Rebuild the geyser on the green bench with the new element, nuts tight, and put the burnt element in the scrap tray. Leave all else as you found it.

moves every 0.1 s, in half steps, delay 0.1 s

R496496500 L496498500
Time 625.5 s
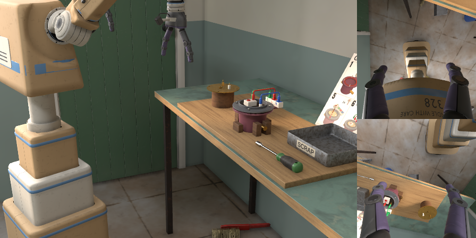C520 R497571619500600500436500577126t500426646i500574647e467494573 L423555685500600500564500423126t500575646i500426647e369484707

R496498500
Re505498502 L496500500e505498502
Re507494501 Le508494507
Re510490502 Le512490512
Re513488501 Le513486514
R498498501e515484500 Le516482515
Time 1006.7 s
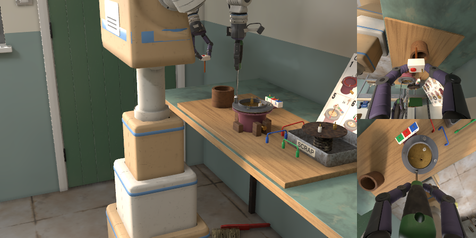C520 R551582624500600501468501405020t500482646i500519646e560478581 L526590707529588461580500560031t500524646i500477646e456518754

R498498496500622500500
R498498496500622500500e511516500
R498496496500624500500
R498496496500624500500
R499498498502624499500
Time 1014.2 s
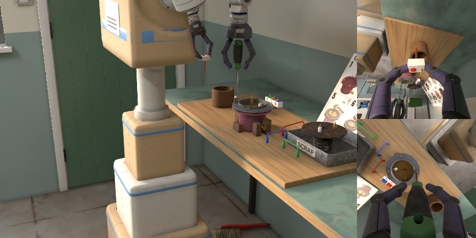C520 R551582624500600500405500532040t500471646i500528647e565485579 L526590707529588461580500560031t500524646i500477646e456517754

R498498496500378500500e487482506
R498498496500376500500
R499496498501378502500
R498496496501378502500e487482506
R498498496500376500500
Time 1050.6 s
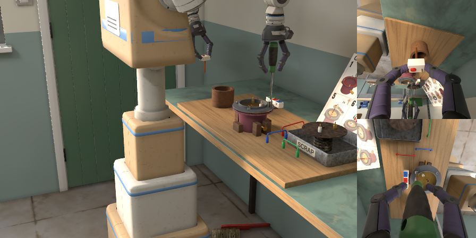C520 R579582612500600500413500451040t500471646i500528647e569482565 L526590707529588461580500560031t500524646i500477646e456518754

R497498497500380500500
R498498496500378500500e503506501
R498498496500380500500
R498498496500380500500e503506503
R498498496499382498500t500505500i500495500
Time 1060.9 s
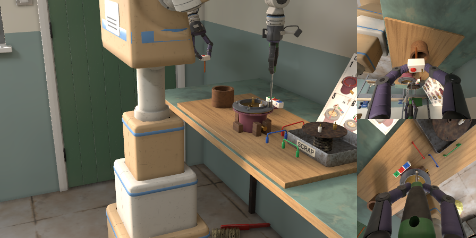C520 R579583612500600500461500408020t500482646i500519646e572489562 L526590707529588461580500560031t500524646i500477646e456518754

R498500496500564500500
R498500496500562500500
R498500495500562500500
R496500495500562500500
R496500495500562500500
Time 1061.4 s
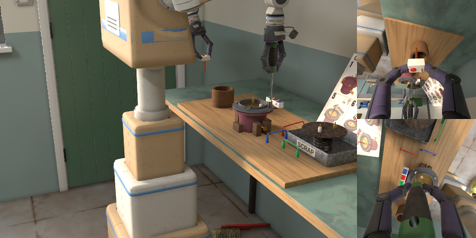C520 R579583611500600500418501442020t500482646i500519646e573492561 L526590707529588461580500560031t500524646i500477646e456518754

R497500497500562500500e498498505
R498500496500564500500e496490506
R497500497500564500500
R497500497501564502500
R498500496501560502500
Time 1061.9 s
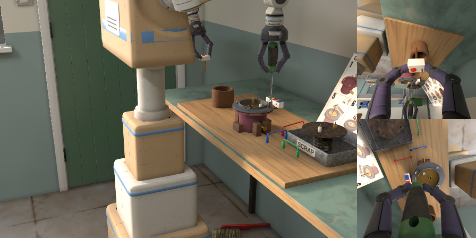C520 R579583611501600500400501493020t500482646i500519646e573492561 L526590707529588461580500560031t500524646i500477646e456517754

R498498496500484500500
hold
hold
hold
hold
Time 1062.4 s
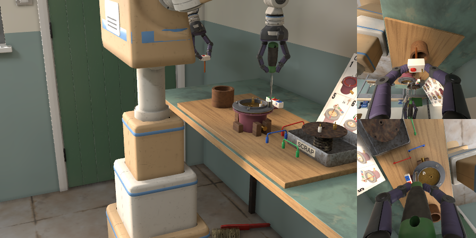C520 R579582611501600500400501498020t500482646i500519646e573492561 L526590707529588461580500560031t500524646i500477646e456518754

R498502496500514500500
R498504496500528500500
R498504496500536500500
R498504496500534500500
R497504497500522500500
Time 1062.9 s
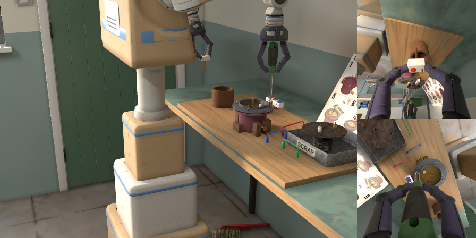C520 R579583611501600500401501516020t500482646i500519646e574493561 L526590707529588461580500560031t500524646i500477646e456517754

R497504497500510500500
hold
hold
hold
R498502496500474500500
R498500496500450500500
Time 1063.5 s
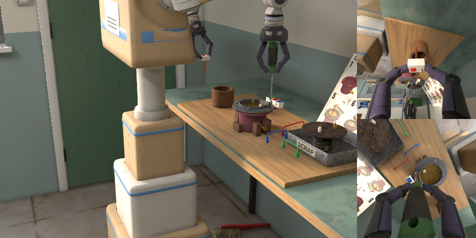C520 R579583611501600500402501522020t500482646i500519646e574494561 L526590707529588461580500560031t500524646i500477646e456518754

R498498496500458500500e497492503
hold
hold
hold
R499506498501500502500t500520491i500472487
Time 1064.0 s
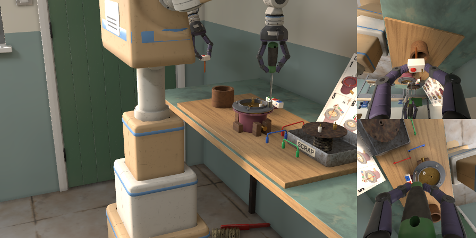C520 R579583611501600500400501498020t500482646i500519646e573492561 L526590707529588461580500560031t500524646i500477646e456517754

R497510499t500516493i500477491
R497510497t500513495i500482494
Rt500511496i500485495
Rt500510497i500487496
Rt500509497i500489497
Rt500508497i500490497
R498508496t500513495i500484494
R498502496t500521491i500472487
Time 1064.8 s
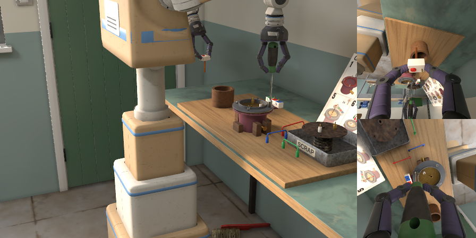C520 R579583612501600500400501498021t500481646i500519646e573493562 L526590707529588461580500560031t500524646i500477646e456517754

R498494496t500526487i500464481
R497484497
R496470500500496500500
R493460503500488500500e488470508
R492460510500468500500e483462516
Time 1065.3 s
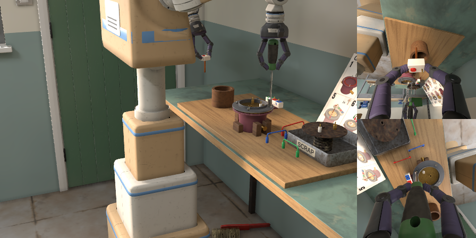C520 R578579612500600500400500496020t500482645i500519646e573491561 L526590707529588461580500560031t500524646i500477646e456517754

R488474517500434500500e484470523
R484486523500406500500e485478529
R481496526500390500500e485484535
R482496528500390500500e483484536
R480498529500388500500e482486539
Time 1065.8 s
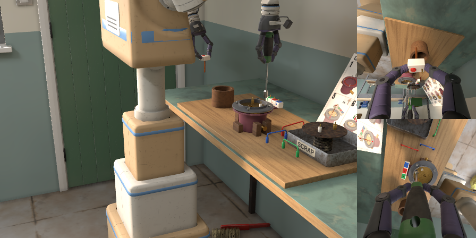C520 R575575618500600500426500433020t500482645i500519646e569484567 L526590707529588461580500560031t500524646i500477646e456517754

R478496530500388500500e480486538
R480496529500388500500e478486539
R480498529500388500500e477486537
R482498528500392500500e477486537
R481498526500400500500e477488532
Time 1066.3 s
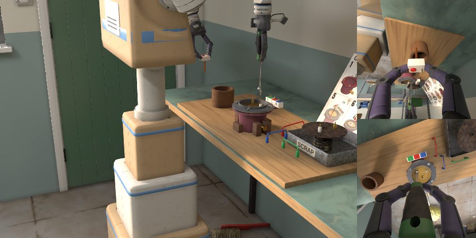C520 R570575626500600499515499401020t500482645i500519646e564480576 L526590707529588461580500560031t500524646i500477646e456518754

R487496519502422499500e480490524
R490496511503446501500
R495496502501474502500
hold
R498498496500500500500
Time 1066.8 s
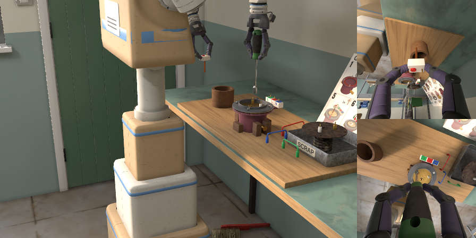C520 R568575630500600500561500421020t500482645i500519646e560477581 L526590707529588461580500560031t500524646i500477646e456518754

hold
hold
R507502490507486501500
R517506484515472504500
R524508476519464509500
R524510476522460510500
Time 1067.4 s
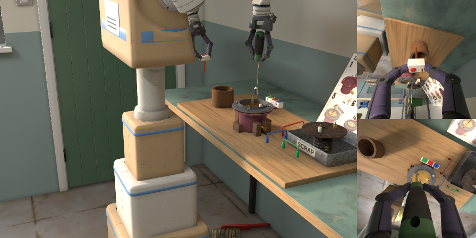C520 R570576629498600506571506430020t500482645i500519646e562477577 L526590707529588461580500560031t500524646i500477646e456518754

R523510478521460508500
R519508483517466508500e528528456
R512508488511480504500e522526475
R504508494e512518492
R498506496500498500500
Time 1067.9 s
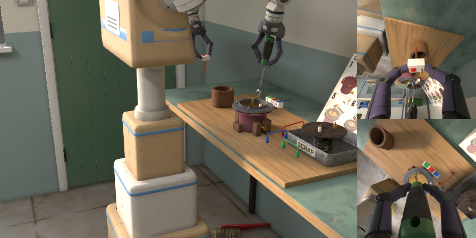C520 R575579625488598518586519452020t500482645i500519646e569482565 L526590707529588461580500560031t500524646i500477646e456517754

R497504497
R498506496
R498504496502498499500
R499502498501494497500
R499500503501490497500
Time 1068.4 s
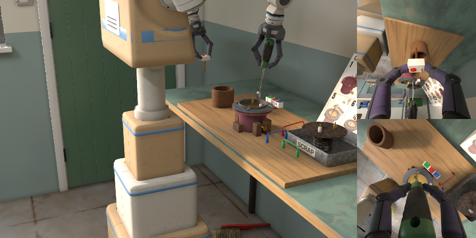C520 R575581625488598518587519454020t500482645i500519646e569484565 L526590707529588461580500560031t500524646i500477646e456517754

R498498505501488497500
R497498508501488497500
R495498509499496498500
R494496507497508497500
R491496509494514496500
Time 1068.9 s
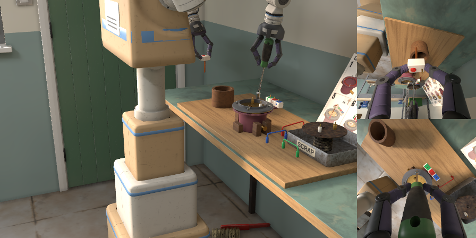C520 R574581627489598516590517459020t500482645i500519646e568483568 L526590707529588461580500560031t500524646i500477646e456517754

R489496509491514495500
R489496509490514493500
R491498509492514493500
R491498509493516494500
R491498509493516494500
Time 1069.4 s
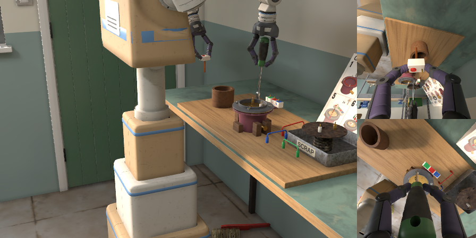C520 R572581630495600508585508447020t500482645i500519646e566482575 L526590707529588461580500560031t500524646i500477646e456517754

R491498509493514494500
R492498506493510494500
R492500501496508495500
R495502498497504497500
R496500495499502498500
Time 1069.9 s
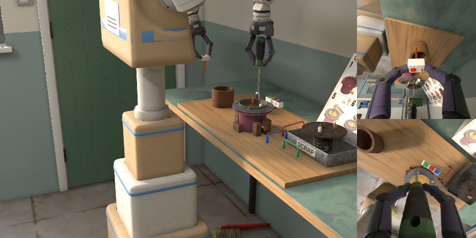C520 R571581632500600502579501439020t500482645i500519646e563482582 L526590707529588461580500560031t500524646i500477646e456517754

hold
hold
hold
R498498496500546500500t500522491i500468485
R498498496500592500500t500519492i500472487
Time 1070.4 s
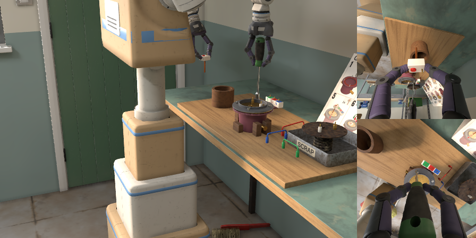C520 R571582632500600502577501437020t500482645i500519646e562483582 L526590707529588461580500560031t500524646i500477646e456517754

R500498496500616500500t500518493i500474489
R501498497500616500500t500517493i500476490
R499498498500618500500t500516494i500477491
R498498496500618500500t500515494i500478491
R498498496500618500500i500479491
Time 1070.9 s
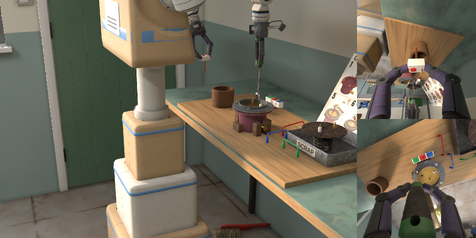C520 R571582632501600501487501401020t500482646i500519646e566488581 L526590707529588461580500560031t500524646i500477646e456517754

R498498496500618500500i500479492
R498498496499616498500t500514495i500480492e499508507
R500498496499618498500e495502509
R498496496501616497500e495498509
R498496496502616499500e498502505
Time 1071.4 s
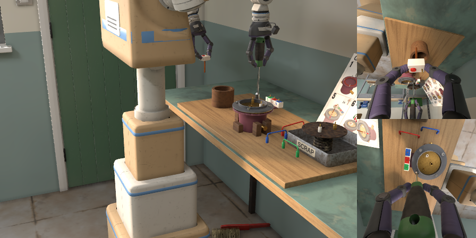C520 R571582632502600499408501461021t500482646i500519646e567492581 L526590707529588461580500560031t500524646i500477646e456518754

R498496496502616499500e496498506
R500498496500618500500e496500506
R498498496500618500500e496498506
R498498496500616500500
R498496496502618499500e501504502
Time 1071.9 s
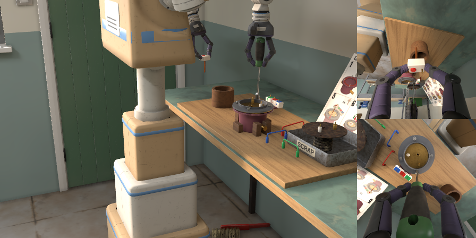C520 R571582631501600499419501559021t500482646i500519646e567492582 L526590707529588461580500560031t500524646i500477646e456518754

R498496496502618499500e498496501
R498496496502620499500
R498498495500620500500e501504502
R498498496500618500500e499502503
R498498496500616500500t500510496i500485495e501504502
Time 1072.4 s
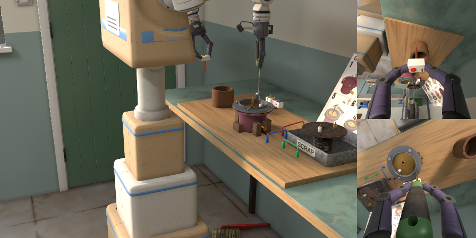C520 R571582631499600499511501599021t500482646i500519646e567493581 L526590707529588461580500560031t500524646i500477646e456517754

R497498497502616499500t500504499i500495499
R498496496502600499500t500499500i500501500
R498498496500522500500t500497500i500503500e499502503
R498498496500438500500t500495500i500505500
R497498497501388497500t500491500i500509500
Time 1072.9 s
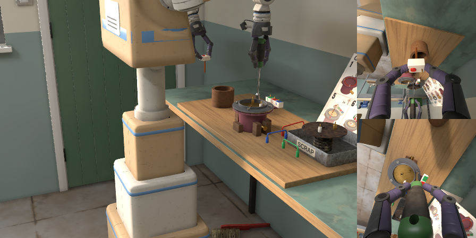C520 R571582631499600500565501576026t500479646i500521647e568495580 L526590707529588461580500560031t500524646i500477646e456517754

R497498497501378497500t500493500i500506500
R498498496500378500500e486474508
R499498498500378500500
R499498498500376500500
R498498496500380500500
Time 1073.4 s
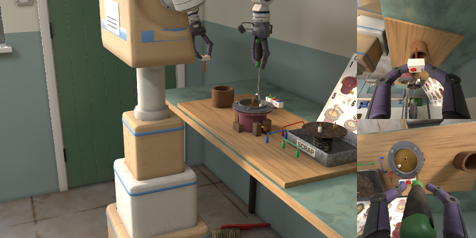C520 R571582632500600500465500594040t500471646i500528647e565488582 L526590707529588461580500560031t500524646i500477646e456517754

R498498496500378500500e483476510
R498496496500376500500
R498496496500376500500
R498496496500378500500
R498498496500376500500e492492506
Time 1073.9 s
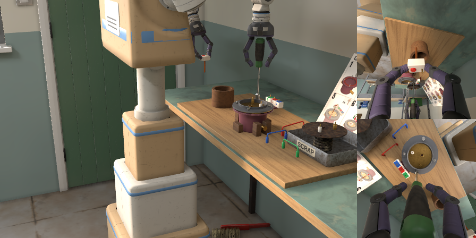C520 R571582631500600500401500514040t500471646i500528647e562483583 L526590707529588461580500560031t500524646i500477646e456517754

R498498496500378500500e499500503
R498498496500378500500e503506501
R499498498500376500500e501504502
R499498498500380500500e499502503
R498498496500376500500e499500503
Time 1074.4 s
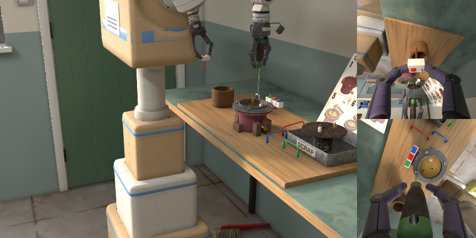C520 R571582632500600500442500419040t500471646i500528647e561482584 L526590707529588461580500560031t500524646i500477646e456517754

R498498496500378500500e497500503
R498498496500376500500e499502503
R498496496500378500500e501504502
R498496496500376500500t500506500i500495500e501502502
R498498496500378500500e499502503
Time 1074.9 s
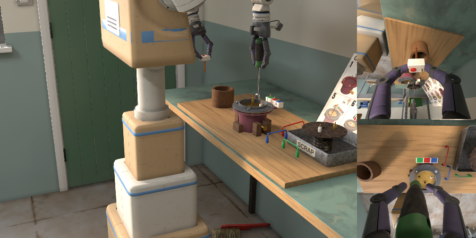C520 R571582631500600500544500410040t500471646i500528647e560481584 L526590707529588461580500560031t500524646i500477646e456517754

R497498497500386500500t500506500i500495500e501504502
R497498497500424500500t500506500i500495500
R498498496500470500500t500506500i500495500
Rt500506500i500495500
Rt500506500i500494500
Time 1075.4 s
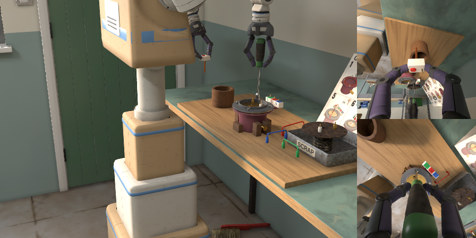C520 R571582631500600500590500456022t500481646i500520647e560481584 L526590707529588461580500560031t500524646i500477646e456517754

R499498498502508499500t500503499i500495499
R499498498502548499500t500507497i500488496
R498498496500592500500t500512495i500481492
R498498496500616500500t500513494i500480491
R498498496500624500500t500514494i500479491
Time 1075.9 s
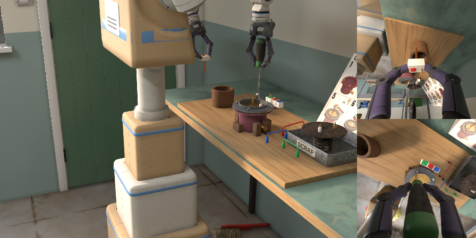C520 R571582632500600500564500424019t500483646i500519647e562483583 L526590707529588461580500560031t500524646i500477646e456517754

R498496496500624500500i500480492
R497496497500622500500
R497496499502620499500
R497498499502622499500
R499498498500624500500
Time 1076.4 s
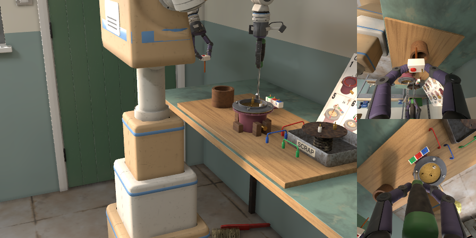C520 R571582632500600500462500407018t500483646i500518646e566490581 L526590707529588461580500560031t500524646i500477646e456517754

R498496496501620502500e503512503
R498498496501622502500e501504502
R498496496500620500500e497498503
R498496496500622500500e497498503
R498496496500620500500e499502503
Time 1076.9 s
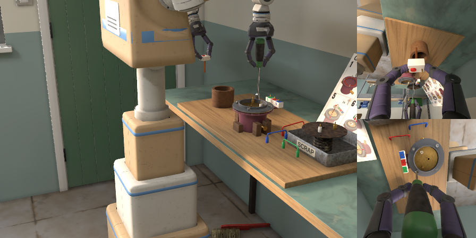C520 R571582632500600500401500490018t500483646i500518646e567493581 L526590707529588461580500560031t500524646i500477646e456517754

R500498496500620500500e501504502
R498498496500624500500e501506502
R498496496500620500500e499500503
R498496496502622499500e499502503
R498496496502622499500e497498503
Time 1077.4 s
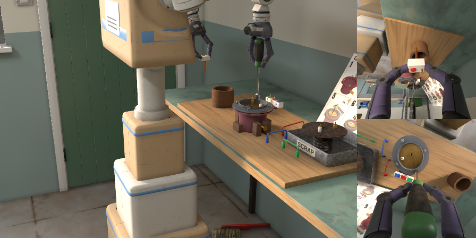C520 R571582632500600500443500582018t500483646i500518646e568493580 L526590707529588461580500560031t500524646i500477646e456517754

R498498496500622500500e497498503
R498498496501624502500e498500505
R498498496501622502500t500511496i500485494e501506502
R498496496500620500500t500504499i500495499e501506502
R498496496500604500500t500499500i500501500
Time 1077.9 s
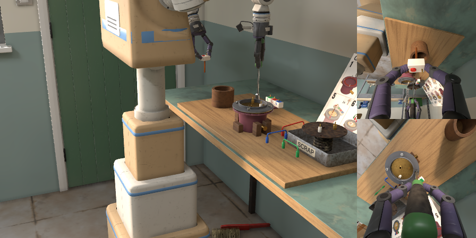C520 R571582632500600500546500589018t500483646i500519647e568493580 L526590707529588461580500560031t500524646i500477646e456518754

R498498496500526500500t500497500i500503500e497496503
R498498496500438500500t500495500i500505500
R497496497500388500500t500488499i500510499
R497496497500376500500t500491500i500507500
R498498496500378500500i500504500
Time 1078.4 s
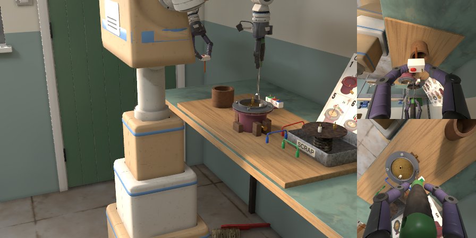C520 R571582632500600500526500597035t500474646i500526646e567491581 L526590707529588461580500560031t500524646i500477646e456517754

R498498496500380500500t500499500
R498498496500378500500
R498498496500378500500
R498498496500378500500e483478512
R498496496499380498500
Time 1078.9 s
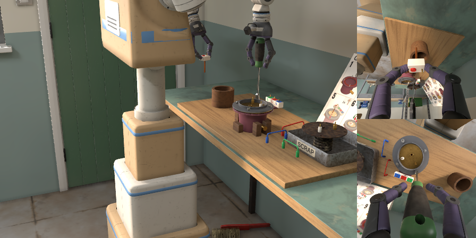C520 R571582632500600500428500569040t500471646i500528647e564486582 L526590707529588461580500560031t500524646i500477646e456517754

R498496496499376498500
R498498496500376500500
R498498496500378500500e495496504
R498496496500380500500
R498498496500376500500e499500503
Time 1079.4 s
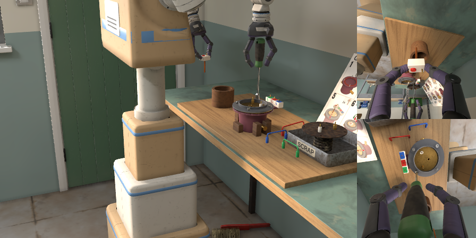C520 R571582632500600500405500469040t500471646i500528647e561481584 L526590707529588461580500560031t500524646i500477646e456517754

R498498496500376500500e501504502
R498498496500376500500e503506501
R499498498500378500500e499502503
R499496498502376499500e501502502
R498498496502378499500e501504502
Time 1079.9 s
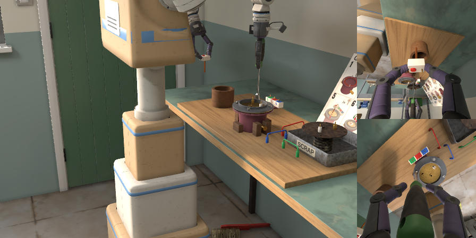C520 R571582632500600500484500401040t500471646i500528647e561481584 L526590707529588461580500560031t500524646i500477646e456517754

R498498496499380498500e499504503
R498498496499378498500t500505500i500495500e500504504
R498496496500378500500e500502504
R498498496500388500500t500505500i500495500e499500503
R498498496500426500500t500505500i500495500
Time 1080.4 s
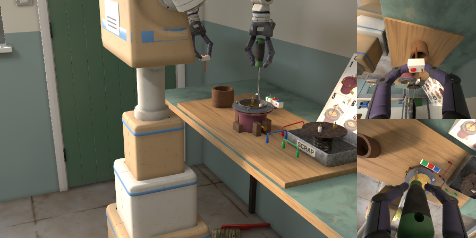C520 R571582632500600500579500438032t500476646i500524647e561481584 L526590707529588461580500560031t500524646i500477646e456517754

R498498496500468500500t500505500i500495500
Rt500505500i500495500
Rt500500501i500498500
R498498496500510500500t500504498i500492497
R498498496500550500500t500509496i500485494
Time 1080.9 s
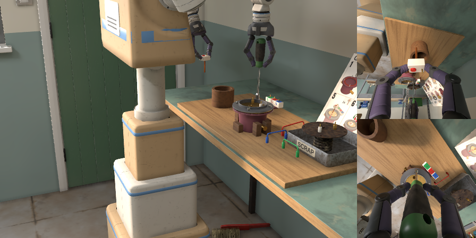C520 R571582632500600500591500458025t500479647i500521647e560481584 L526590707529588461580500560031t500524646i500477646e456517754

R498498496502592499500t500514494i500480492
R498496496502616499500t500513495i500482493
R498496496500622500500i500482493
R499496498500624500500
R497496497500622500500
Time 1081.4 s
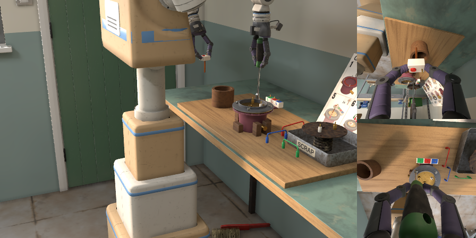C520 R571582631500600500528500404022t500481645i500519646e564485582 L526590707529588461580500560031t500524646i500477646e456517754

R497498497500624500500
R497498497500620500500
R498496496500622500500
R498496496500624500500e504514500
R498498496500622500500e501506502
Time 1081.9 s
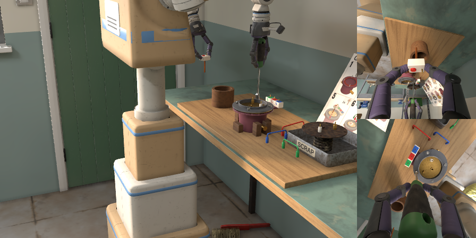C520 R571582632500600500428500431022t500481645i500519646e567492581 L526590707529588461580500560031t500524646i500477646e456517754

R497498497500622500500e500506504
R497498497500624500500e500506504
R498496496500622500500e497498503
R498496496500620500500e499500503
R499498498502622499500e497498503
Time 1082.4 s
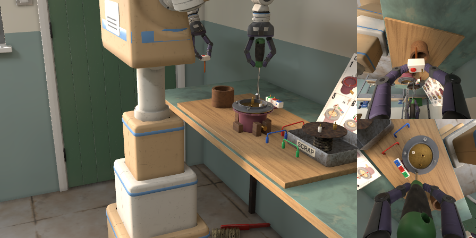C520 R571582631500600500405500530022t500481645i500519646e567493581 L526590707529588461580500560031t500524646i500477646e456518754

R499498498502624499500
R498496496500622500500e497498503
R498496496501622502500e498498505
R498496496500622500500e498500505
R498498496500624500500e499502503
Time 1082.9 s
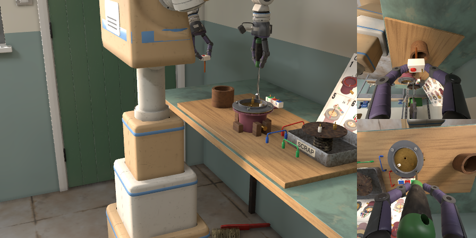C520 R571582632500600500482500598021t500481645i500519646e567492581 L526590707529588461580500560031t500524646i500477646e456517754

R498498496500622500500t500510497i500486496e499502503
R498496496502622499500t500503499i500495499
R498496496502606499500t500499500i500501500e503510501
R498498496500528500500t500497500i500503500e494490505
R497498497500440500500t500495500i500505500
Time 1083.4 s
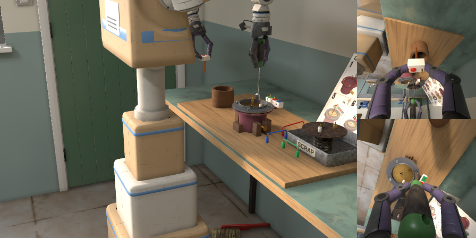C520 R571582632500600500572499569025t500479646i500520646e568494580 L526590707529588461580500560031t500524646i500477646e456518754

R498496496500388500500t500492500i500507500
R498498496500380500500t500494500
R500498496500376500500t500497500
R498498496500380500500
R498496496500376500500
